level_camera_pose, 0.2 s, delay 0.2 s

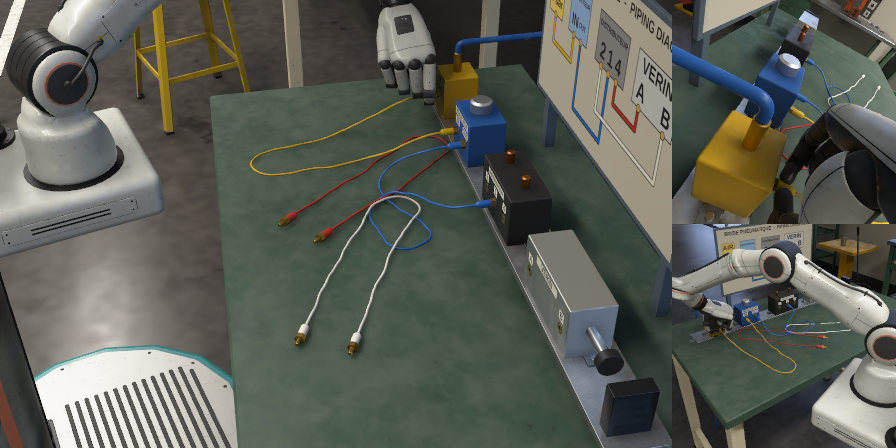R 149 887 1655, 16 99 1, 6 0 -100, 0, tips 24 53 154, 26 79 156, 9 64 89, -15 61 80, -31 60 72. Base. Camera 1778, -2 58 81, 100 4 0
R537722664516599501506500400000t500500500i500500500m500500500r500500500l500500500 B500500500

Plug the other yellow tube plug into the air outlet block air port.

R539722664516599501505500400000t503515493i503486493m500499500l501500500
